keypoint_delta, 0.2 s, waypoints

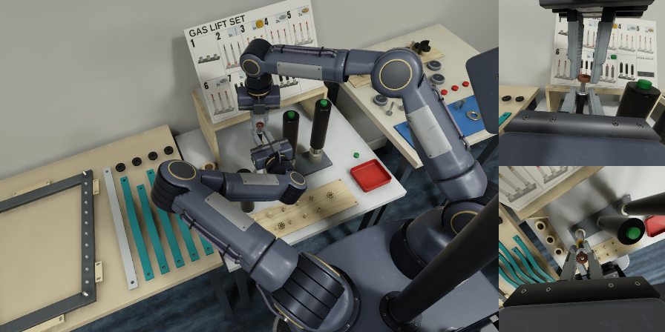R -9 743 696, 0 100 0, 100 0 1, 22. L -13 787 701, -35 4 93, 94 0 35, 22. Base. Camera 1051, -4 81 59, 100 5 0

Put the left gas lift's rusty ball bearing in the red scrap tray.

R500490500524499508477499492 L498502499481501492521501508 B500500500
